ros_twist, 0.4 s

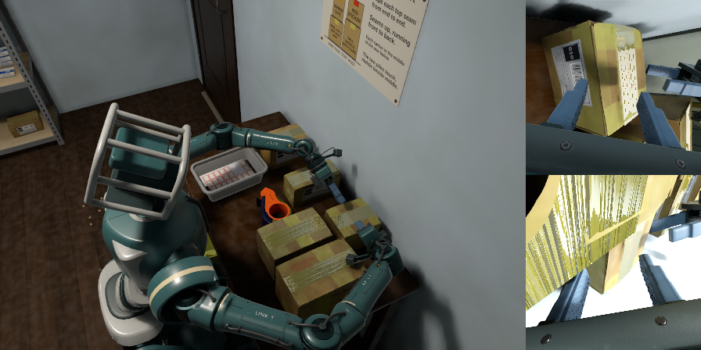R 607 -175 884, 28 78 -56, -31 63 71, 58. L 612 -28 884, 23 -79 -57, -34 -61 72, 57. Base. Camera 43 -683 1895, 28 63 -73, 91 -42 -2

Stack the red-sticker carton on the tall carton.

right_twist: {linear: {x: 0.003, y: 0.032, z: -0.038}, angular: {x: 0.00, y: 0.00, z: 0.00}}
right_gripper: {position: 0.058}
left_twist: {linear: {x: 0.000, y: -0.019, z: -0.054}, angular: {x: 0.00, y: 0.00, z: 0.00}}
left_gripper: {position: 0.057}
cmd_vel: {linear: {x: 0.000, y: 0.000}, angular: {z: 0.000}}
